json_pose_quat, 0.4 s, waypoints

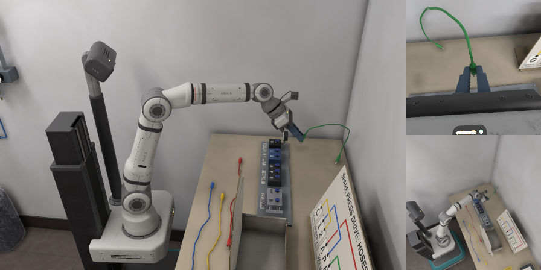R 684 91 205, 66 -14 -74, -13 -99 7, 11. Base. Camera 437 -1088 965, -8 84 -54, 100 7 -5
{"arm": {"position": [0.684, 0.091, 0.205], "rotation": [0.055, 0.932, -0.048, 0.355], "gripper": 0.011}, "base": [0.000, 0.000, 0.000]}

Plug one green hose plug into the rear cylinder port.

{"arm": {"position": [0.600, 0.015, 0.144], "rotation": [0.095, 0.871, -0.181, 0.447], "gripper": 0.000}}
